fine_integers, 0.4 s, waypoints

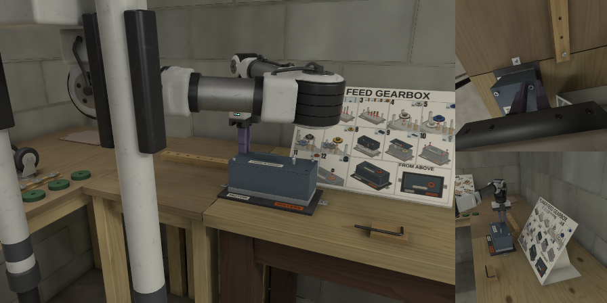R 625 -105 109, 0 1 -100, 100 1 0, 17. Base. Camera -237 -459 399, 86 41 -31, 42 -91 -1
62525,-10482,10929,-22102,-22245,-77,1689,0,0,0

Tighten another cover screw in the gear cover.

62497,-10480,10940,-10250,-29714,-92,1689,11,-1,0
